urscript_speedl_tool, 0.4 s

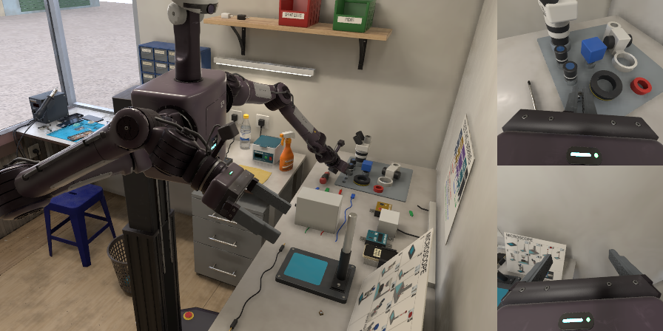R 60 376 533, 85 42 -30, -24 -20 -95, 110. L 491 854 1621, 65 61 45, 56 0 -83, 8. Base. Camera 904, 1 46 89, 100 -3 0

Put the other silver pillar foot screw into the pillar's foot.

speedl(in_tool([0.000, 0.000, 0.000, 0.00, 0.00, 0.00]), a=5) # right
rq_move(0) # right
speedl(in_tool([0.006, 0.121, -0.148, -0.18, 0.03, 0.14]), a=5) # left
rq_move(255) # left
set_base([0.000, 0.000, 0.000])
